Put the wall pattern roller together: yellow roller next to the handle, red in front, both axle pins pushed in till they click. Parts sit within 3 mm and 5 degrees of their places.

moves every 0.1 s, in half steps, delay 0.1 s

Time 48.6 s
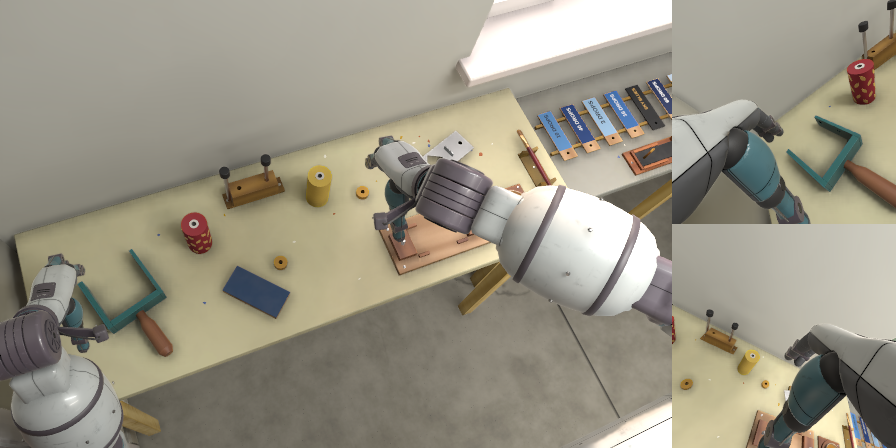C566 R543734366500600500474500596119t521486652i530630654m506630655e646665277 L406778325500600499526499403118t521513652i530370654m506370654e431814240

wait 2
B500497501
B499494503
B498491505
B498489506
B498486507
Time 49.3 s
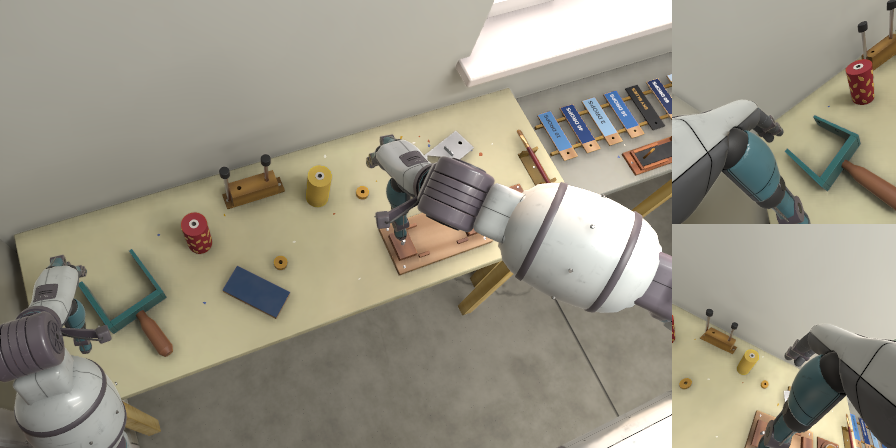C566 R544734367501600500473500596119t521486652i530630654m506630655e648665279 L407778325500600499527499404118t521513652i530370654m506370654e433814239

B498484508
B498481510
B497479512
B496476513
B496474513
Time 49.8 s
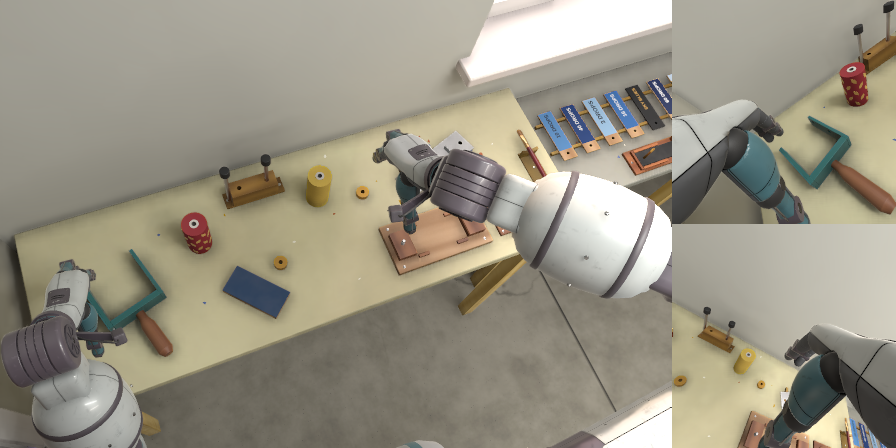C566 R548734370501600500469500595119t521486652i530630654m506630655e654665285 L413778323500600499530499405118t521513652i530370654m506370654e441814239

B496472514
B496470516
B496468517
B496467518
B495465518
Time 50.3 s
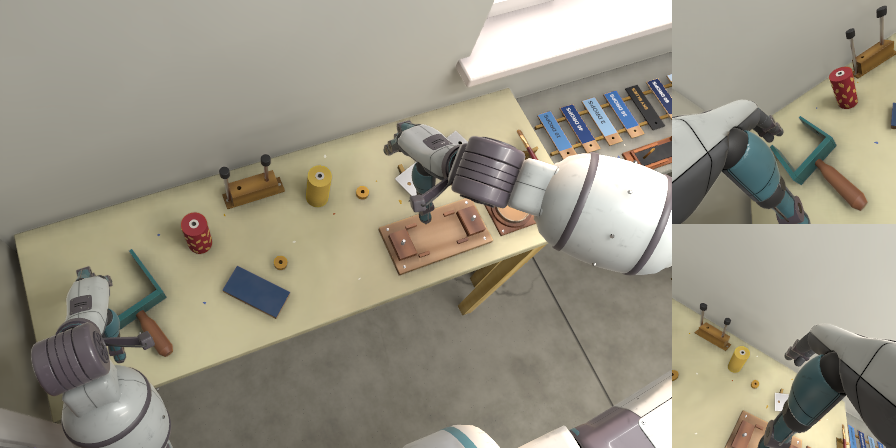C566 R554734375501600500464500593119t521486652i530630654m506630655e665665296 L422778320500600499536499407118t521513652i530370654m506370654e455814238

B495463519
B495462520
B495462520
B495461520
B495460521
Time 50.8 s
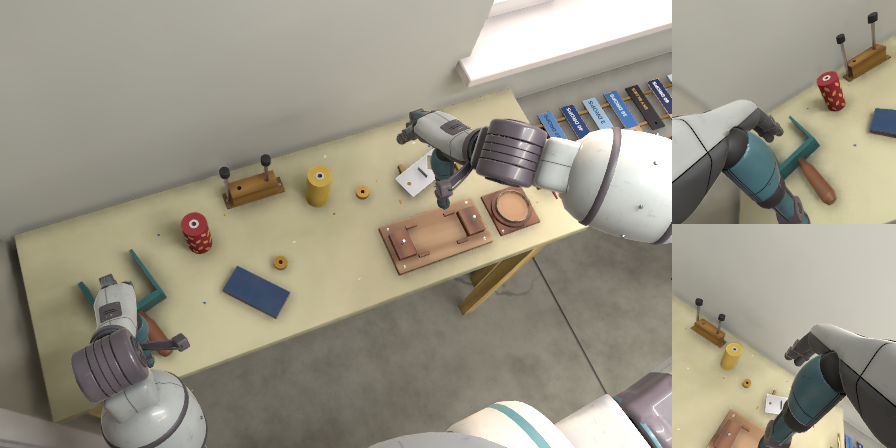C566 R562734382500600500457500590119t521486652i530630654m506630655e677665311 L434778318500600499542499409118t521513652i530370654m506370654e472814238

B494459522
B494459522
B494459521
B495460521
B495460521
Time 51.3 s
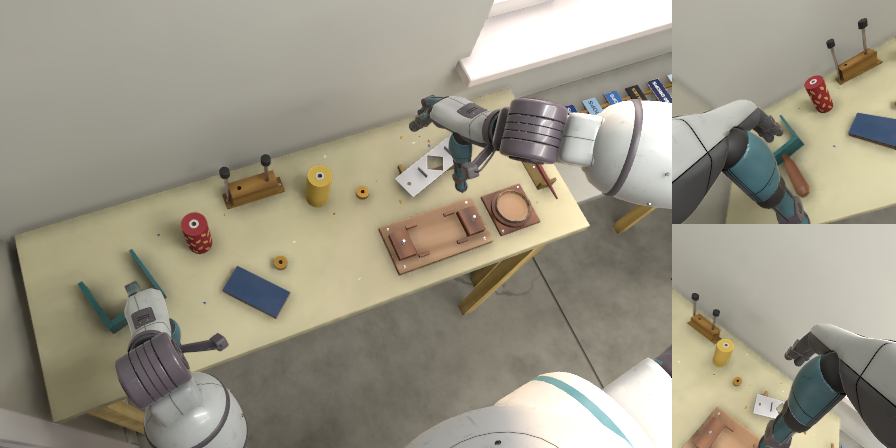C566 R569734390500600501450500587119t521486652i530630654m506630655e690665329 L447777316500600500550499413118t521513652i530370654m506370654e491814239

B495460521
B495461521
B495462520
B495463519
B495464519
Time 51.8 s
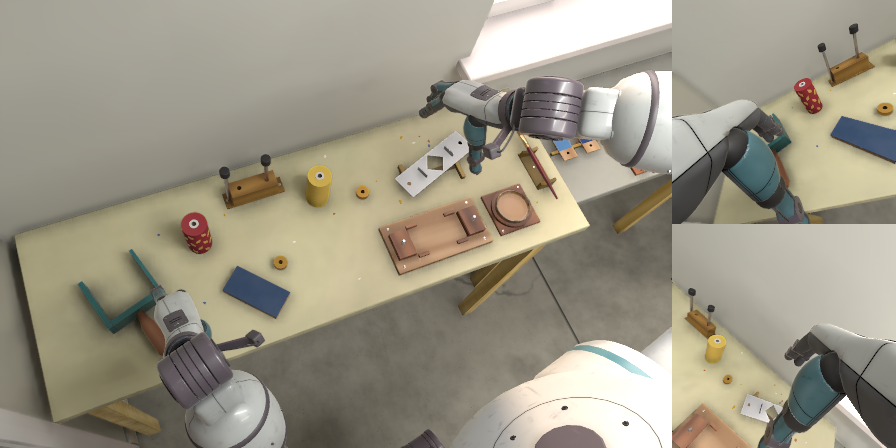C566 R575734399500600501444500583119t521486652i530630654m506630655e700665347 L459778315501600500556499417118t521513652i530370654m506370654e509814242

B495465518
B495467517
B496469516
B496471516
B496473515
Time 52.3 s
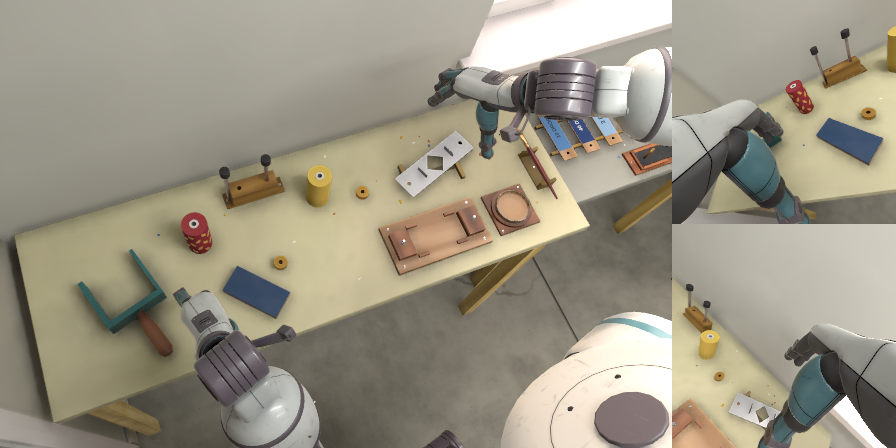C566 R580734406500600501438500579119t521486652i530630654m506630655e709665363 L470777315500600500561499421118t521513652i530370654m506370654e525814246

B496475513
B497477512
B497479511
B497482509
B498485508
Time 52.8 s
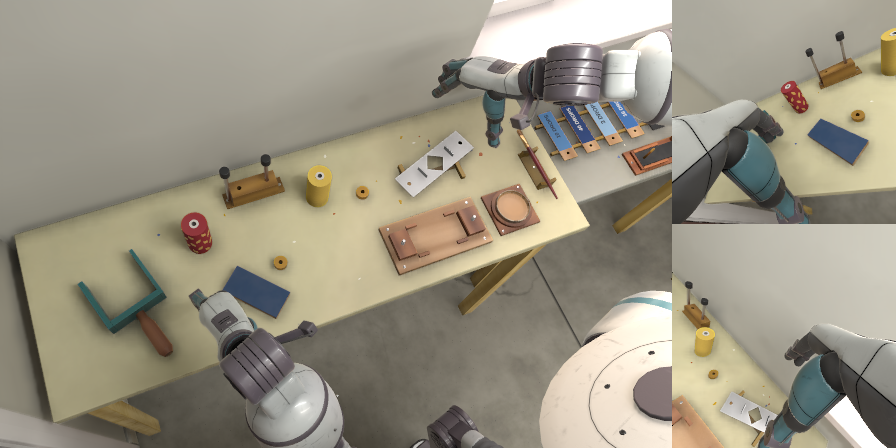C566 R583734412500600501435500576119t521486652i530630654m506630655e714665375 L477778316501600500565499424118t521513652i530370654m506370654e536814249

B499487507
B499490505
B499493504
B499495502
hold
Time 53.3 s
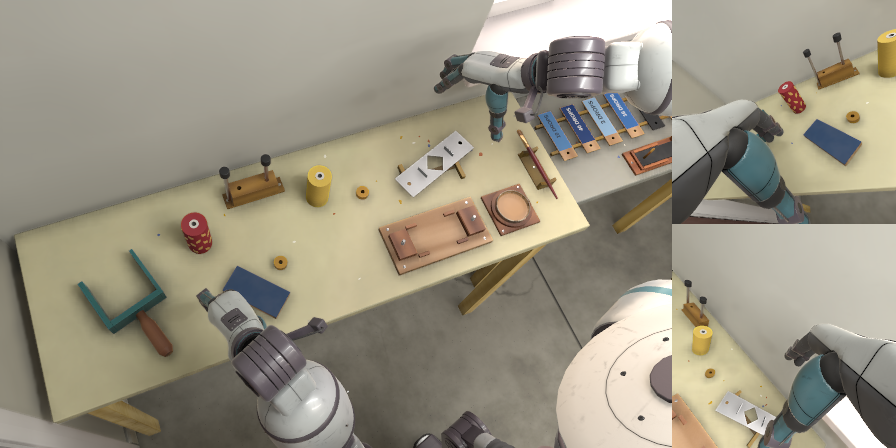C566 R584734414500600500433500574119t521486652i530630654m506630655e716665381 L480778316501600499567499425118t521513652i530370654m506370654e541814251

hold
hold
hold
hold
hold
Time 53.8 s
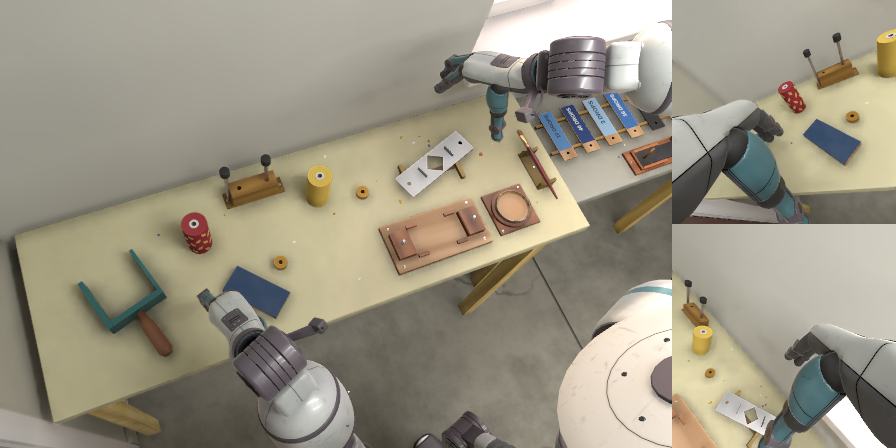C566 R585734414500600501433500574119t521486652i530630654m506630655e717665381 L480778316501600500567499425118t521513652i530370654m506370654e542814251

hold
hold
R499500498498500501500
R499500496497502503500
R498500494494504505500e503502497
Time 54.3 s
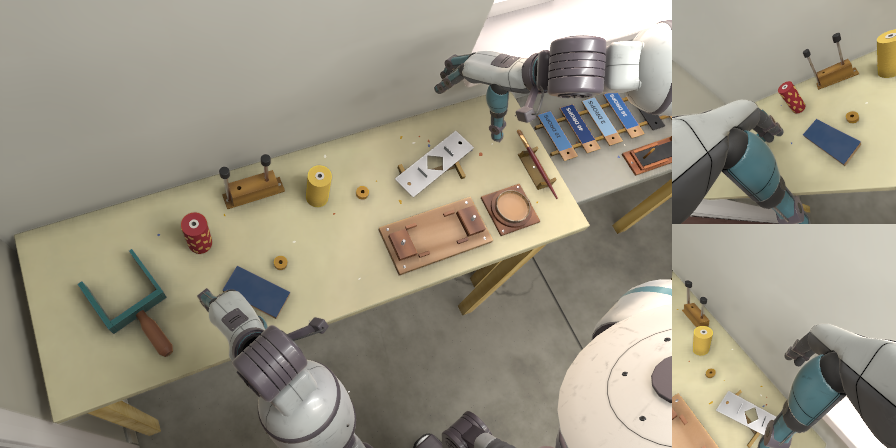C566 R585734414500600500433500575119t521486652i530630654m506630655e717665381 L480778316501600500566499425118t521513652i530370654m506370654e542814251

R497502493492504506500
R496500488492506509500e505504496
R494500487490506510500e506504495
R493500485488508510500e509504495
R492502483486508511500e510512497
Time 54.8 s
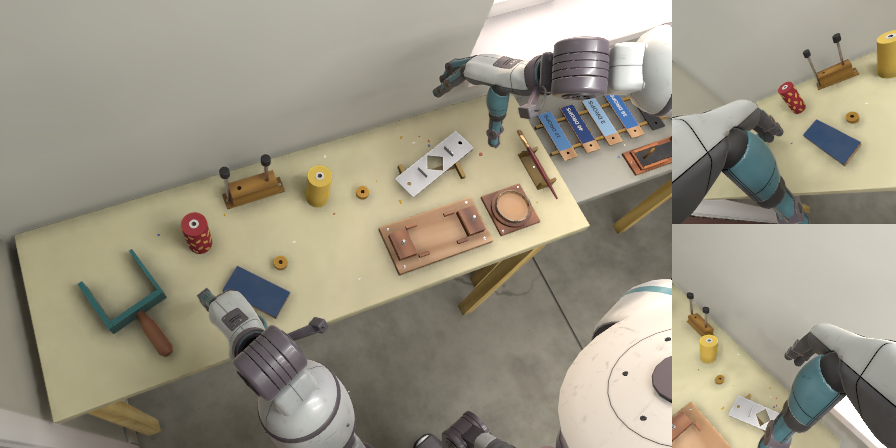C566 R583734411492599492437501578119t521486652i530630654m506630655e718666380 L480778316501600500566499425118t521513652i530370654m506370654e542814251

R489498480484510515500e511510494
R491496479481510515500e512510493
R490496478480512516500e511512494
R487494477478514518500e513514494
R484492474475514520500e515516493
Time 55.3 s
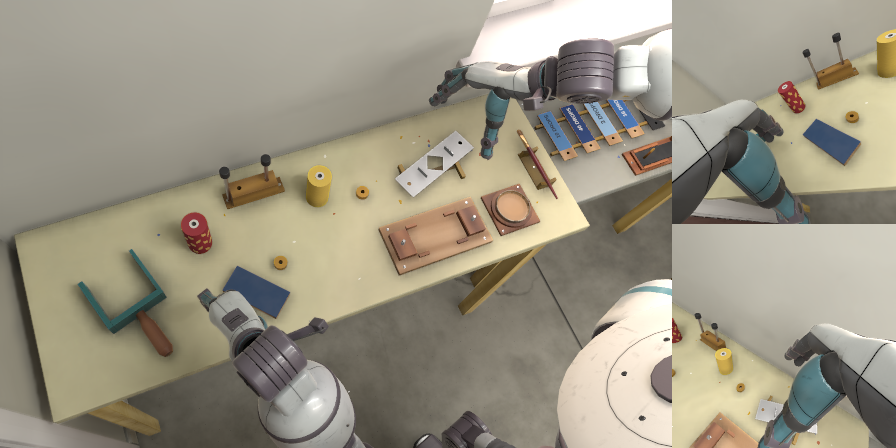C566 R580733405477595478445506583119t521486652i530630654m506630655e721669379 L480777316501600500566499425118t521513652i530370654m506370654e542814251

R485492471474514521500e514516492
R483488473471516521500e515520493
R482486471469516522500e513522494
R479486471466516522500e515524496
R479480471465518523500e513524494
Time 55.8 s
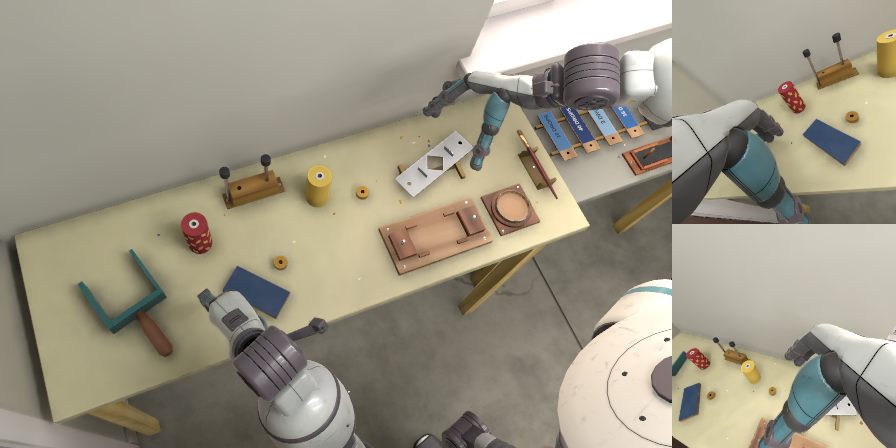C566 R574729396455580459455519587119t521486652i530630654m506630655e725673377 L480777316501600500566499425118t521513652i530370654m506370654e542814251

R479478471463518524500e513528494
R477472472460518527500e511526494
R476470473456520525500
R476470473455520524500
R476464476453518525500
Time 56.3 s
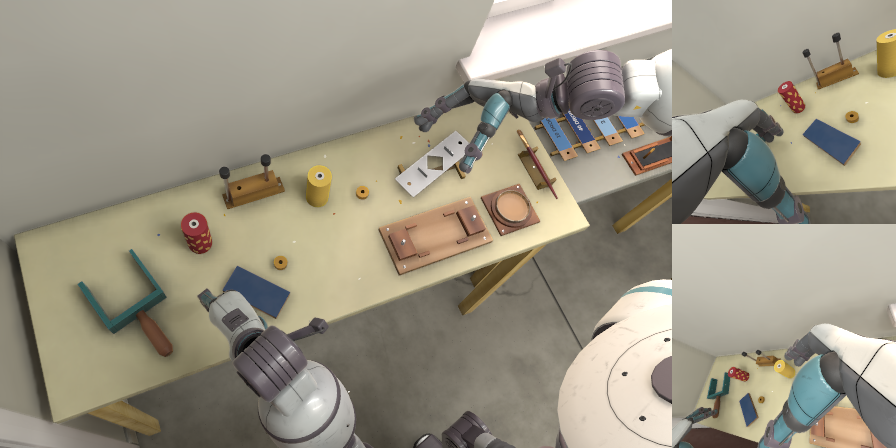C566 R567721388432549445463542583119t521486652i530630654m506630655e728680376 L480778316501600500566499425118t521513652i530370654m506370654e542814251

R477462478452518526500e507534499
R478460479449518526500e507532499
R478458482446518525500e504532502
R477458485442518524500e501532504
R480456488442516524500e498530504
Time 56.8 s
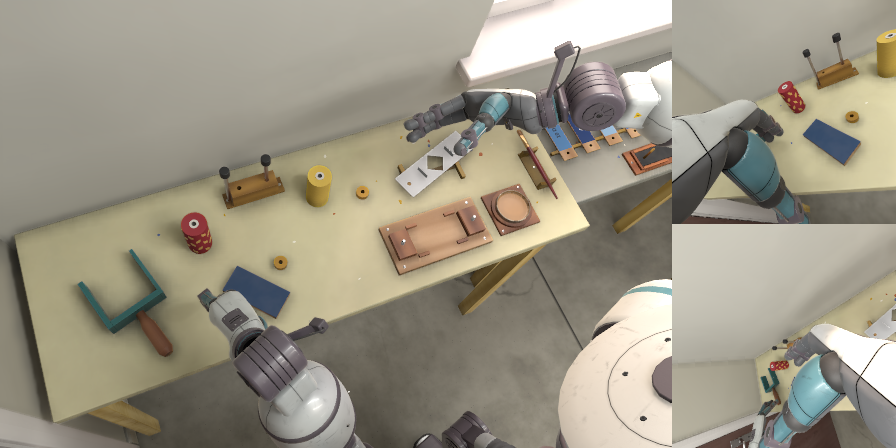C566 R560708382416504446463568563119t521486652i530630654m506630655e729688376 L480778316501600500567499425118t521513652i530370654m506370654e542814251

R480458491441514522500e498532507
R481456495439514523500e495532509
R482456499438514522500
R481456505436512523500
R482458509436510523500
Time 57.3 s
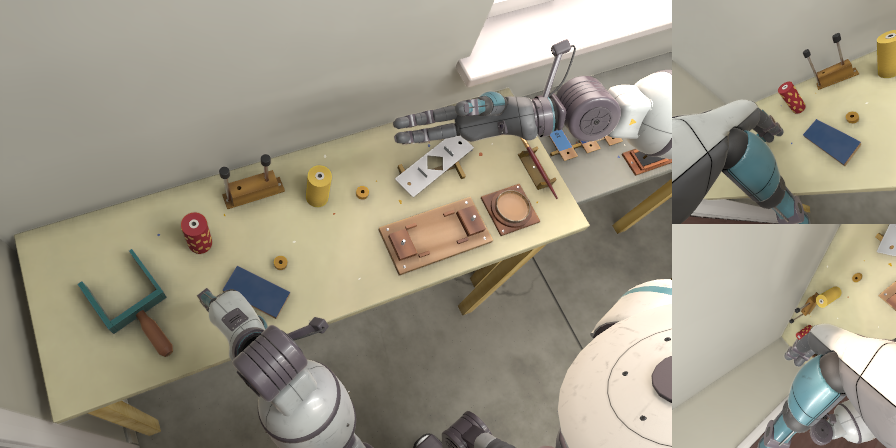C566 R555695382414461468453585524119t521486652i530630654m506630655e728696378 L480778316501600500566499425118t521513652i530370654m506370654e542814251

R481460515436510523500
R482460519435510521500e479528519
R483464524434508523500e478522520
R480460529428510525500e473520524
R478466536421510523500e466522528
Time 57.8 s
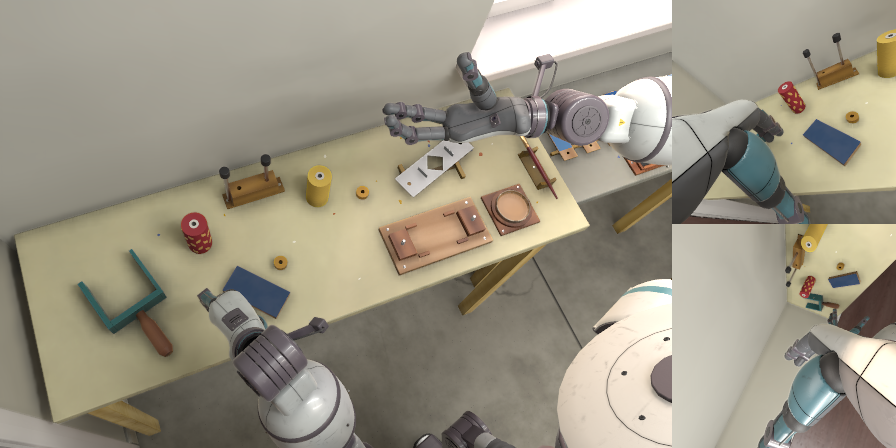C566 R551684388423437504437575482119t521486652i530630654m506630654e724704382 L480778316501600499566499425118t521513652i530370654m506370654e542814251

R478474533429508521500e467520526
R479490532434506517500e466518525
R480490529436506516500e466510525
R479500528434506514500e462508526
R476504524436506513500e464504526
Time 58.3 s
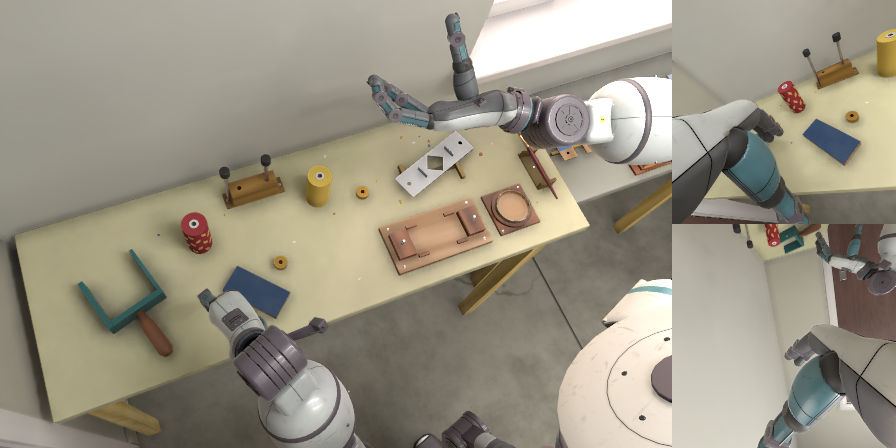C566 R546679399436443551424538448119t521486652i530630654m506630654e714709389 L480778316501600499567499425118t521513652i530370654m506370654e542814251

R474516521438506512500e460500527
R473516517441506509500e460494527
R474522513441506506500e459492525
R475526510443508505500e459488525
R475530504444508504500e458484524
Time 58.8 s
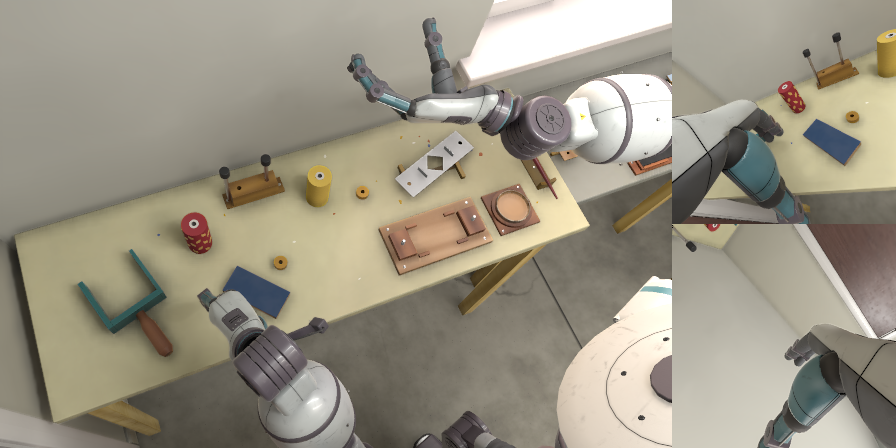C566 R539684406444475579419498442119t521486652i530630654m506630654e704709396 L480778316501600499567499425118t521513652i530370654m506370654e542814251

R476532502446508503500e459482523
R478536498447510501500e461478521
R482538497450512499500e459472520
R485538491453512499500e460468517
R488542492455514498500e463472517
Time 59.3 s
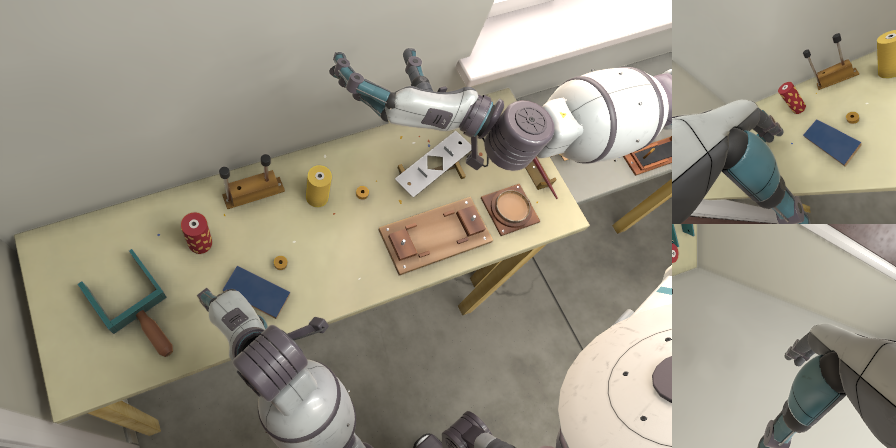C566 R534696406452515587414471458119t521486652i530630654m506630654e693703402 L480778316501600499566499425118t521513652i530370654m506370654e542814251

R491536489458516495500e461464516
R496540488461516493500e464462513
R500536487464518493500e469462512
R504538489465518492500e469464509
R507534489468520492500e471458508
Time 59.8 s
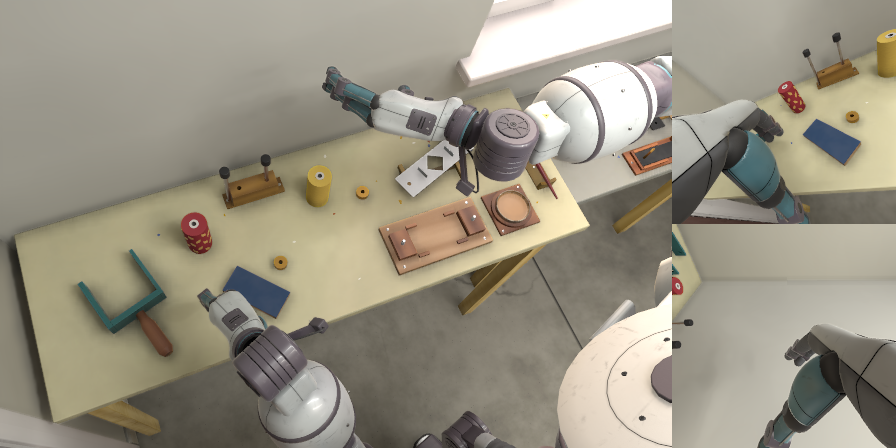C566 R533708403466548581408464483119t521486652i530630654m506630654e683695406 L480778316501600499567499425118t521513652i530370654m506370654e542814251

R511532488471522493500e469458507
R515528490474522493500e471456503
R518526491477522493500e476458502
R521524491480522491500e476460502
R522522492482522491500e477458500
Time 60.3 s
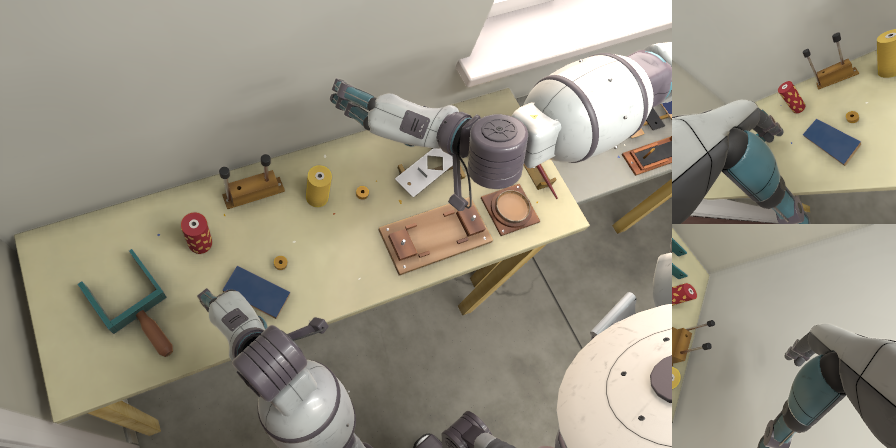C566 R538717400485568571406468510119t521486652i530630654m506630654e676684407 L480778316501600499567499425118t521513652i530370654m506370654e542814251

R525518496484524493500e477460500
R527514496487524493500e480460498
R527514496488522492500e482462497 Le502500499
R527512496491522492500e482462497
R527514496491520492500e483468495
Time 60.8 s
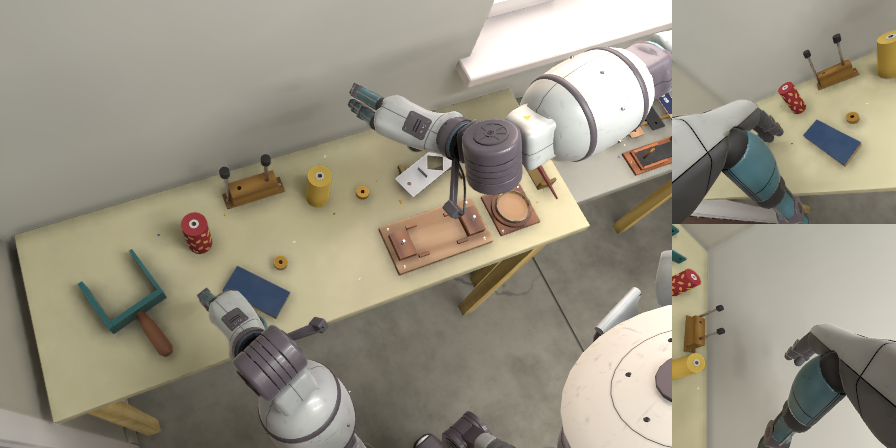C566 R546722398504578563408477533119t521486652i530630654m506630654e672673406 L480778316501600499566499425118t521513652i530370654m506370654e542813251

R524502498492520493500e488464494
R527506499494520492500e489470496
R526502500495518494500e487472493
R523498500498516494500e491472495
R523500500499514496500e492474493
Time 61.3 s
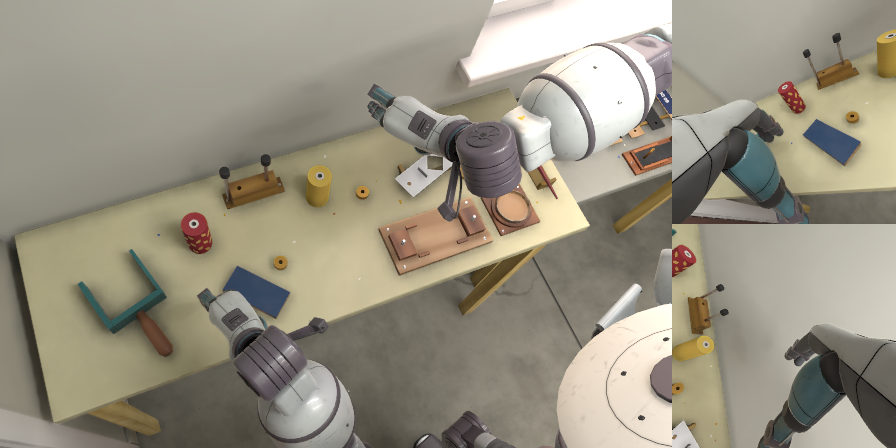C566 R553724398518581556415485550119t521486652i530630654m506630654e668666405 L480777316501600500566499425118t521513652i530370654m506370654e542814251

R520502499499514496500e491476495
R517500499497512497500e493482495
R514500499497510497500e495488497
R513498500500508497500e495488497
R511500501500508497500e495486497
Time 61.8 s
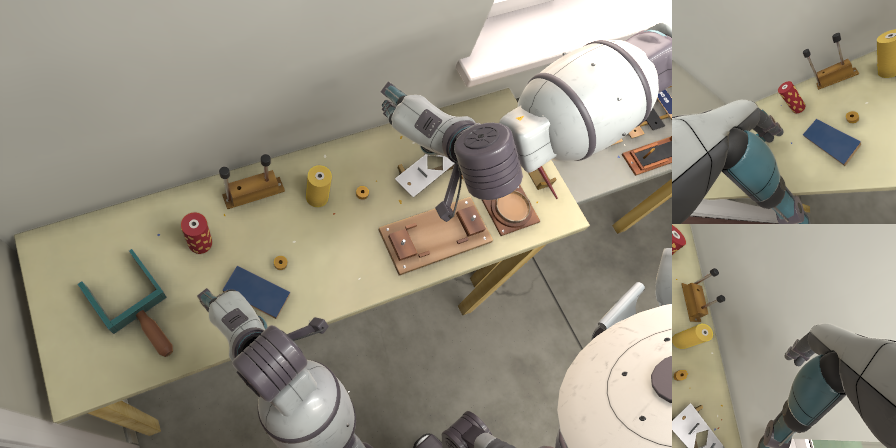C566 R559724397526581552420488559119t521486652i530630654m506630654e667661404 L480778316501600500566499425118t521513652i530370654m506370654e542814251

R507500499
R504498499
R503500500500502500500
hold
hold
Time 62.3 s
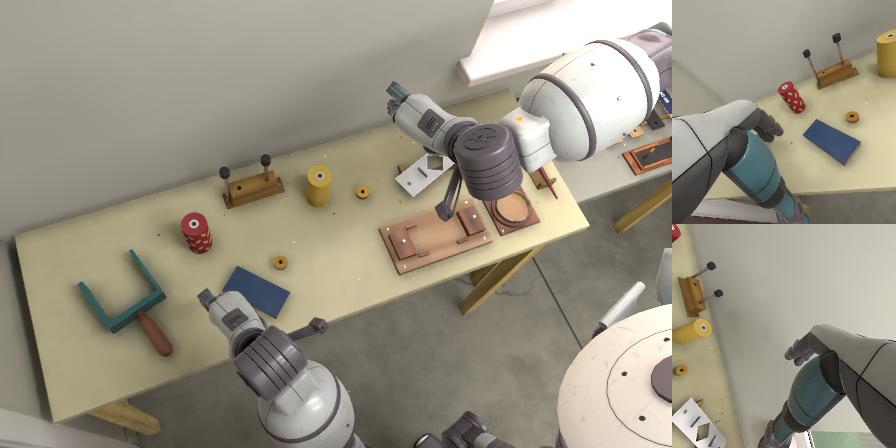C566 R560724397529581551422489562119t521486652i530630654m506630654e667659403 L480778316501600500567499425118t521513652i530370654m506370654e542814251

hold
Rm500499500
Ri497500500m500482500
Ri495500500m501443481
Ri493500499m502434457
Rm502450443
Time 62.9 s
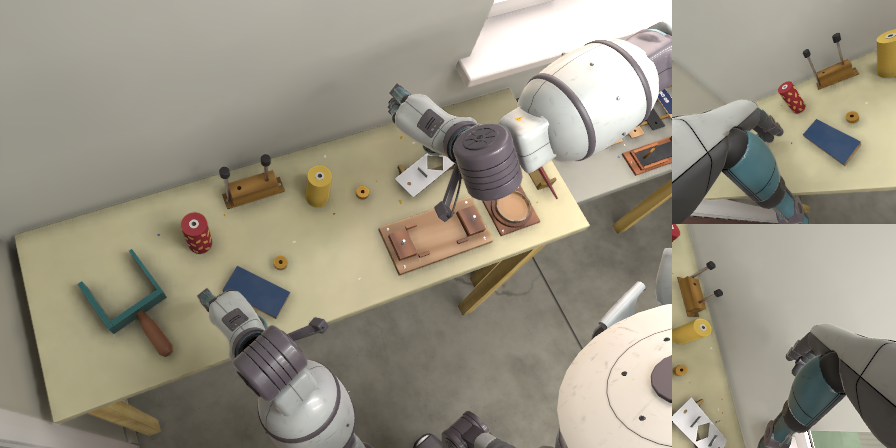C566 R560724397529581551422489562102t521486652i526629653m506588645e666659403 L480778316501600500566499425118t521513652i530370654m506370654e542814251

Rm502480459
Ri499500500
Rm500499494
hold
hold
hold
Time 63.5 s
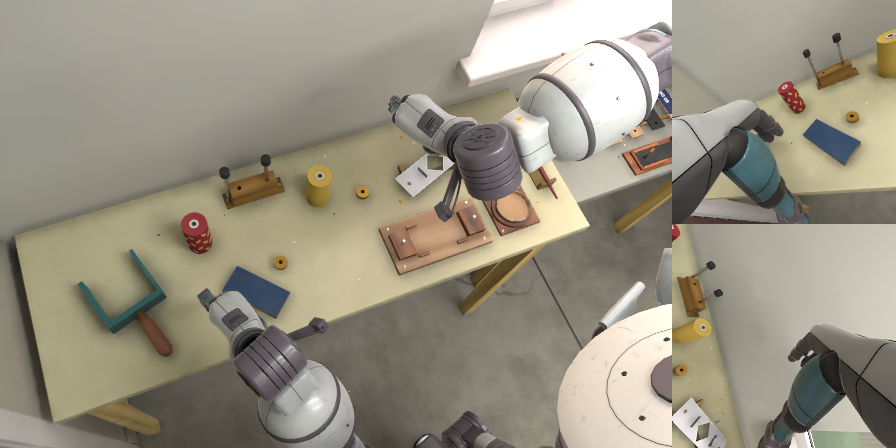C566 R560724397529581551422489562085t521486652i522629653m508554593e666659403 L480778316501600499566499425118t521513652i530370654m506370654e542814251

hold
Rt500503501i499491502 L485502507t500497501i500503501m500503500e477498485
Rt500506502i499487502 L469506512502502499500t500494501i500506501m500507500e451494470
Rt500509501i500486501 L448508519503502497500t500491501i500509501m500510500e426490459
Rt500511501i500489500 L432508527503502497500t500490500i500510500m500510500e410484455
Rt500511500i500490500 L414504533503502497500t500490500i500510500m500510500e390470450
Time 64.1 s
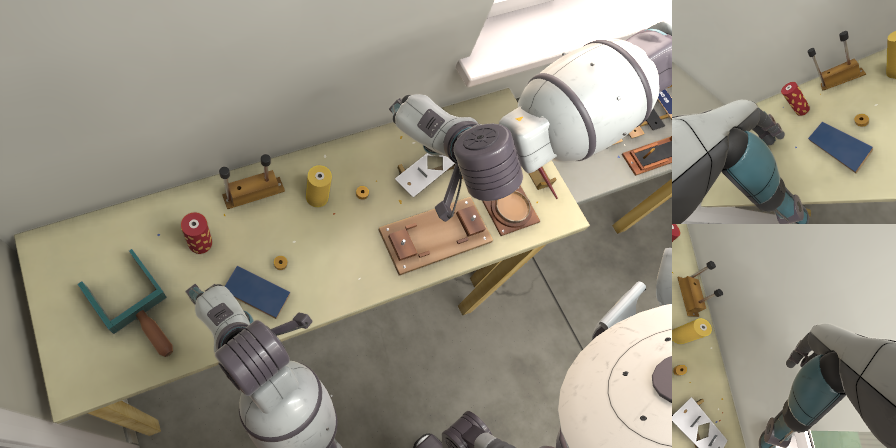C566 R560724397529581551422489562070t522494654i521614655m508554593e666659403 L473779319502600500566499425106t522505653i530379655m506378654e532813246

Rt500510500i500490500 L403502539505502496500t500490500i500510500m500510500e396464463
Rt500510500i500489500 L398500539505502496500t500489500i500510500m500511500e422466496
Rt500510500i500489500 L399500540506502498500t500489500i500510500m500511500e445470521
Rt499510500i500489500 L405506541506502498500t500489500i500510500m500511500
Rt500509500i501489500 L412518537506502498500t500489500i500511500m500511500
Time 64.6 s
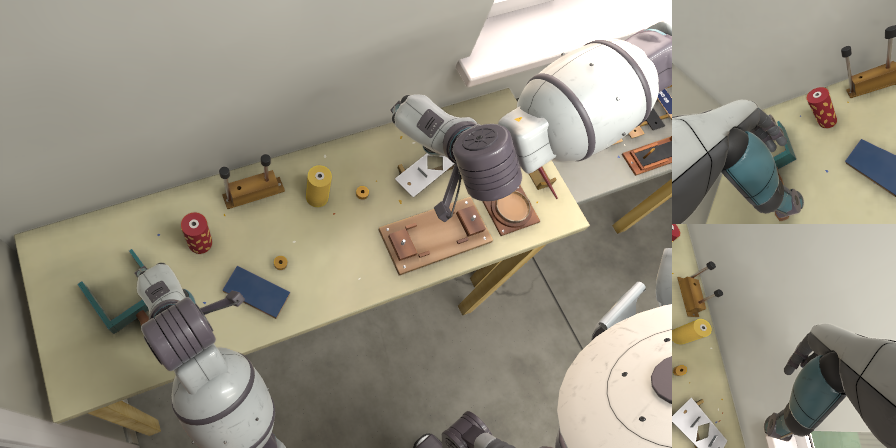C566 R560724397529581551422489562045t522511654i521598655m508554593e666659403 L447780329505600502564498423073t522489653i530396655m506395654e509804242

Rt500509500i501489500 L427532528t500490500i500511500m500511500
Rt500510500i501489500 L448542519t500491500i500511500m500511500
Rt500510500i500495500 L467538514503500500500t500491500i500511500m500511500
Rt500510500i501495500 L479528509t500491500i500506500m500506500
Rt500511500i500496500 L491514505t500491500i500506500m500505500
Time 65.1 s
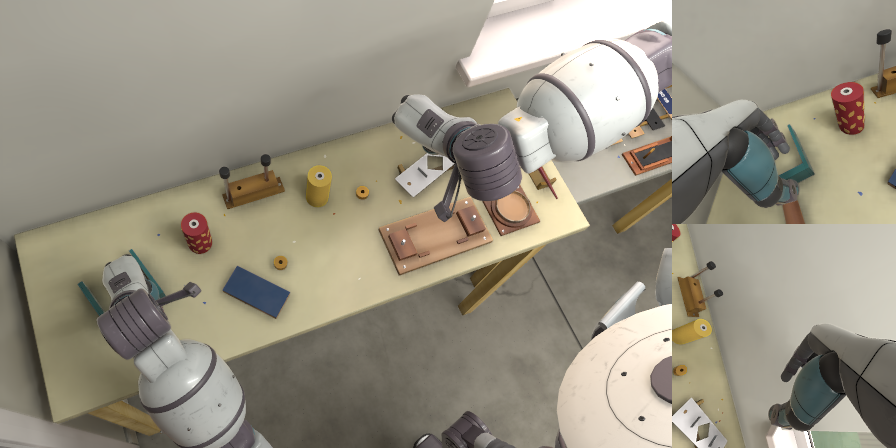C566 R560724397529581551422489562023t521525654i523584655m508554593e666659403 L432788335507600505564499423040t522474653i530413655m506413655e503800245

Rt500503500i500499500 Lt500499499i500504499m500502499
Rt500509498i501489498m500500499 Lt501488497i500512497m500507498
Rt500502499i500498500m500500501 Lt500499500i500501500m500502500
Rm500500501 Lt500498500i500501500
Rt501509498i501494498m500500498 L500504500t499505501i500496501
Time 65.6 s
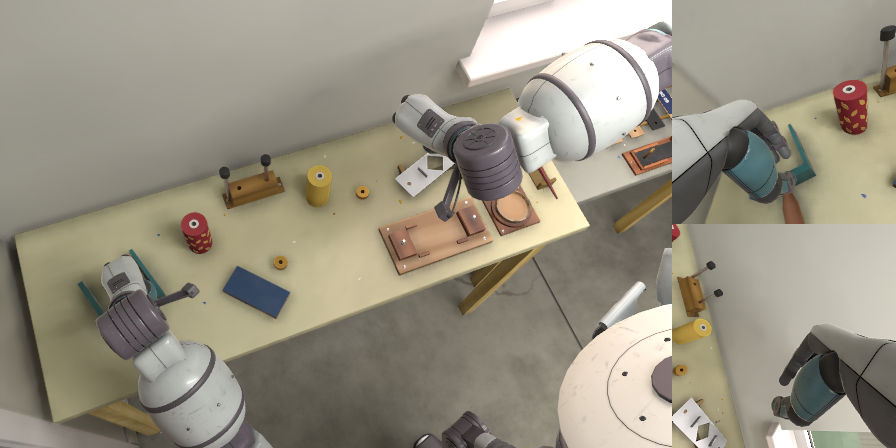C566 R560724397529581551422489562010t522535653i524577654m508554593e666659403 L432789336507600505564499423024t522465652i530421654m506418654e504801244

Rt500501500i500502500m500501500 L500516500t499500500i500499500
Rt500502500i500498500m500500499 L498530501t501490498i500506499m500503499
Rt499497501i499505501m500500501 L498542501t500500501i500499500m500500501
L498546501503502500500t500502501m500500501
Rm500500501 L500542500
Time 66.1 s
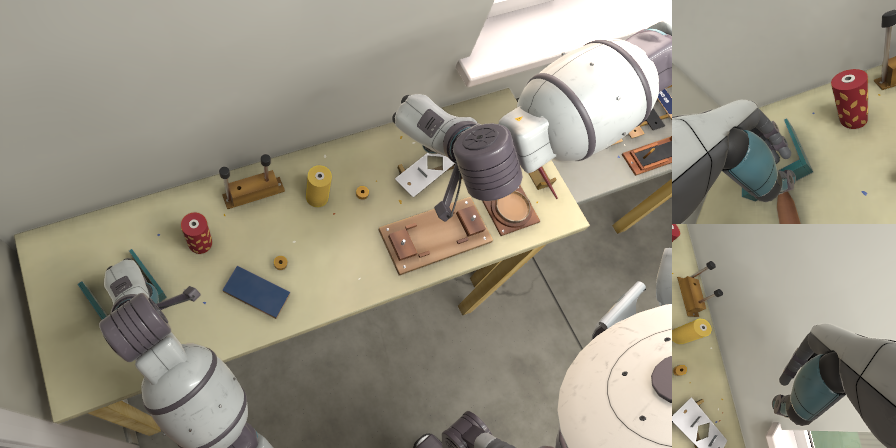C566 R560724397529581551422489562008t522537653i524577654m508554592e666659403 L431796336507600505563499423022t522463653i530421654m506418655e506802243

L502532499
L500516500
hold
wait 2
Lt500497500i500502500m500505499
Lt500495500i500503500m500506499
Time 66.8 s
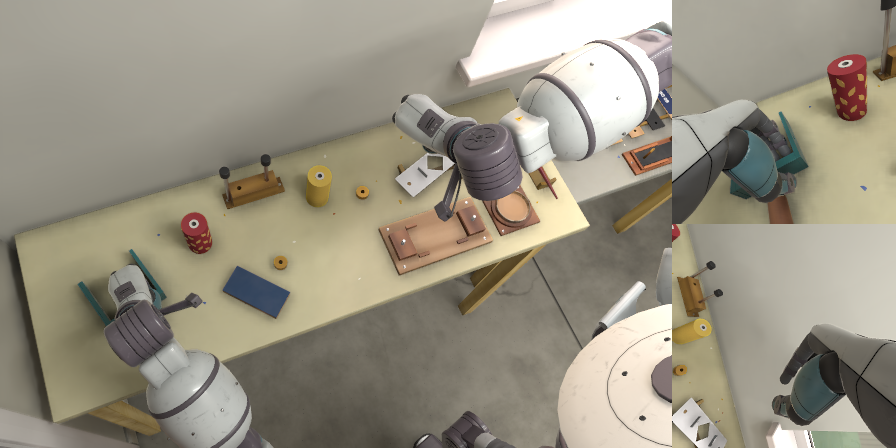C566 R560724397529581551422489562009t521537653i523579654m508555593e666659403 L432802336507600506563500422027t521466653i530418654m506418655e509804240

Li500503500m500506499
Lt500496500i500503500m500505500
Lt500496500i500503500m500504500
Lt500496500i500503500m500504500
Lt500496500i500504500m500505500
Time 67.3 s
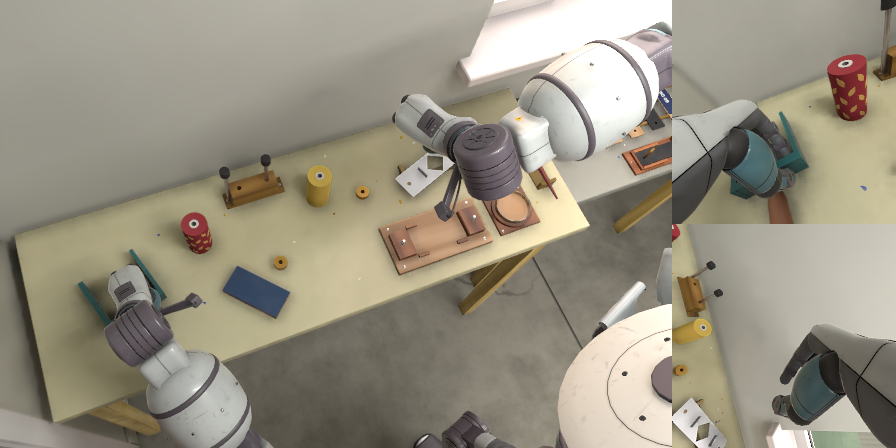C566 R560724397529581551422489562009t521537653i523579654m508555593e666659403 L432802336507600506563500422013t522459653i530423654m506427654e509804240

Lt500501500m500499500
Li500504501m500499500
Li500504501
Li500505500
Lt500499500i500503499
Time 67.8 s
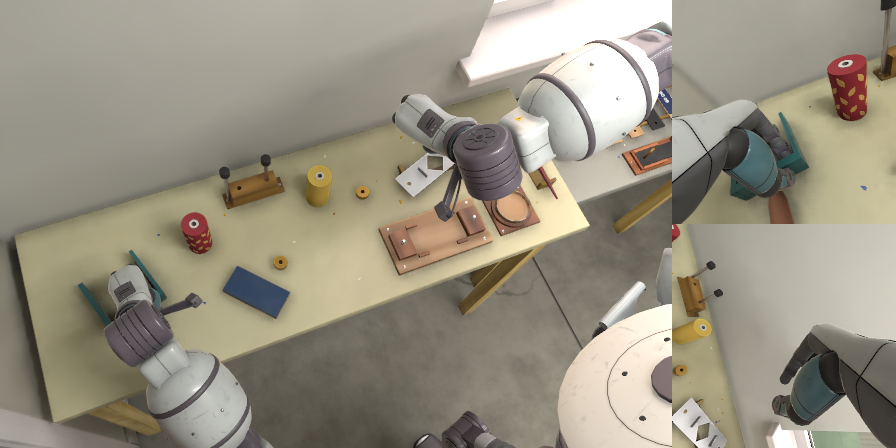C566 R560724397529581551422489562009t521537653i523579654m508555593e666659403 L432802336507600506563500422011t522460653i530428655m506427655e509804240

Lt500493498i500504498m500502499
Lt501487496i500507497m500504498
Lt501484496i500509497m500505498
L500500500t501486496
L503500497500502500500i499510497
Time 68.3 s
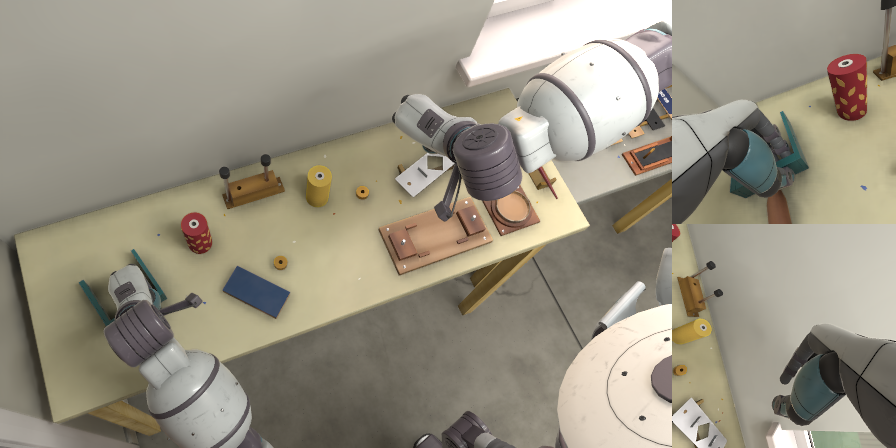C566 R560724397529581551422489562009t521537653i523579654m508555593e666659403 L432802336507600506563500422007t521457653i530430655m506428654e509804240

L509500492500506500500
L519500485500514500500
L525500480500520500500
L529500479500522500500e504506476
L531500478500524500500e504504476
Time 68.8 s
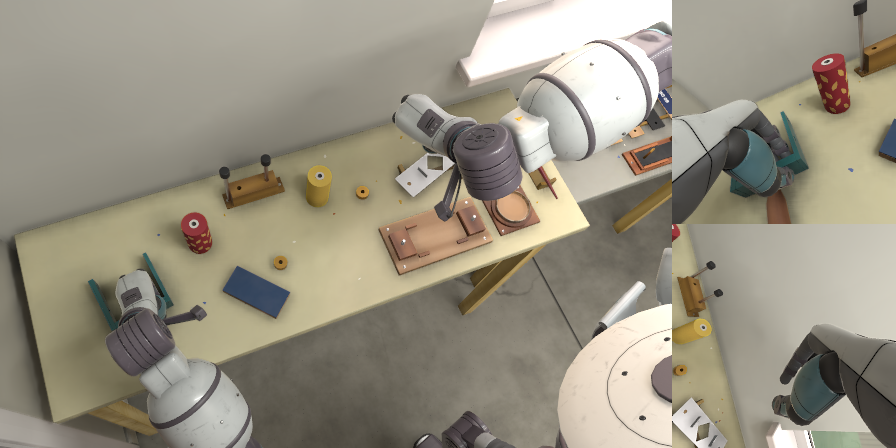C566 R560724397529581551422489562009t521537653i523579654m508555593e666659403 L436802333507600505554501416007t521457653i529430655m506428654e509805236

L531500478499524498500
L528502477499522498500
L523502481499518498500
L517500486500514500500
L511502491500508500500
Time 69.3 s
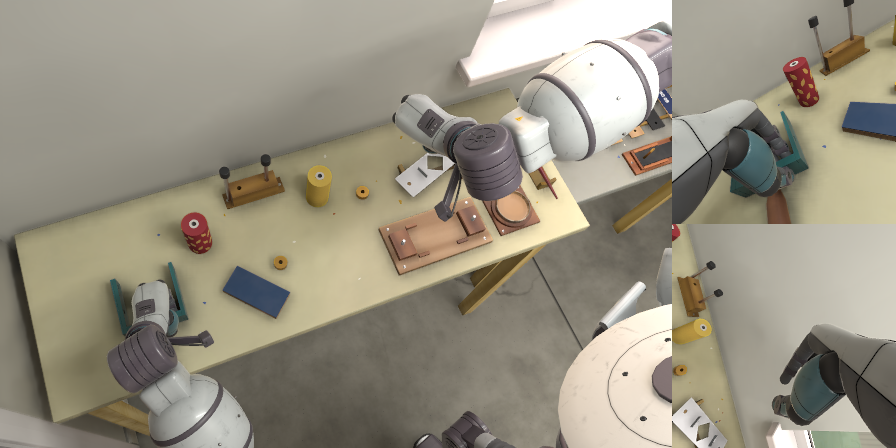C566 R560724397529581551422489562009t521537653i523579654m508555593e666659403 L443802327508600504537500407007t521457653i529430655m506428654e509806229

hold
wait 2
L500498500t501494498i500505498m500502499
L500496500t500499500i500500501m500501500
L500494500t500501500i500499500m500499500
L500490500
